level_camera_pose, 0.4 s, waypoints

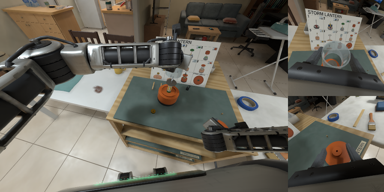R 387 462 181, 73 53 44, 52 0 -86, 62. L 149 240 397, 41 53 74, 88 0 -48, 79. Base. Head -6 51. Camera 1327, 0 78 63, 100 0 0
R597615295573553544552500414062 L537560349541553574588500452079 B500500500 E500500

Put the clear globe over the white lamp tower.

R597616295573553544552500414062 L538581348541553574588500452069
